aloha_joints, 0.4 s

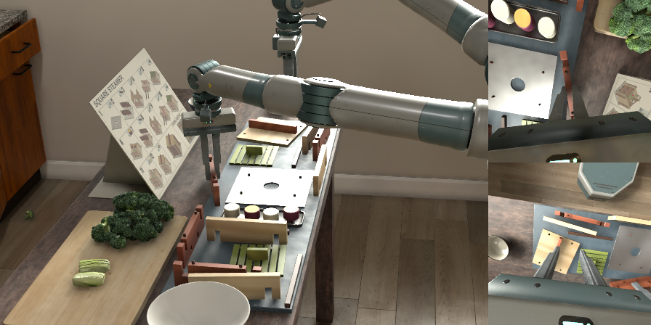R joints 118 41 -112 91 -70 87 -135, 644 -285 165, 0 0 -100, 0 100 0, 50. L joints 97 -3 -106 31 107 -87 -37, 798 24 57, 0 0 -100, 94 34 0, 12. Torso joints 620. Base. Camera 303 1793 976, 20 -88 -44, -98 -20 -5
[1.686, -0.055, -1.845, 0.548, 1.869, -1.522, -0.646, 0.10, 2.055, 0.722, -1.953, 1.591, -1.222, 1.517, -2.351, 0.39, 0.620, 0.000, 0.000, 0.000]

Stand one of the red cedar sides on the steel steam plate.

[1.692, -0.040, -1.843, 0.584, 1.868, -1.517, -0.627, 0.00, 2.055, 0.722, -1.953, 1.591, -1.222, 1.517, -2.351, 0.39, 0.620, 0.000, 0.000, -0.001]
